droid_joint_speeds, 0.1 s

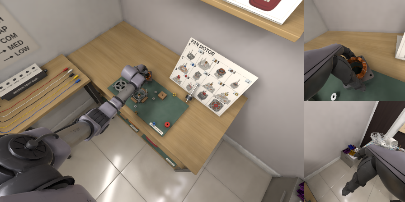R joints -3 7 135 -21 -100 67, 403 -362 247, 31 13 -94, 38 -92 0, 96, tips 15 -12 123, 26 105 124, 5 106 125, -16 106 122, -40 102 103. L joints 21 20 62 8 -42 51, 611 479 49, 29 -26 -92, -68 -74 -1, 83, tips 15 6 125, 25 -92 125, 5 -92 125, -15 -92 122, -38 -92 108. Torso joints 480. Base. Head 43 63. Camera 206 43 834, 33 31 -89, 68 -73 0

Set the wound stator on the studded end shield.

[0.02, -0.04, -0.02, -0.03, 0.01, -0.03, 0.00, 0.000, 0.000, 0.000, 0.000, 0.000, 0.000, 0.000, 0.000, 0.000, 0.000, 0.000, 0.000, 0.000, 0.000, 0.000, 0.03, 0.01, -0.03, 0.01, 0.01, -0.02, 0.32, 0.005, -0.182, 0.000, -0.005, 0.086, 0.008, 0.000, 0.038, 0.001, 0.002, 0.027, 0.000, 0.000, 0.000, 0.000, 0.000, 0.000, 0.000, 0.00, 0.00, 0.00]
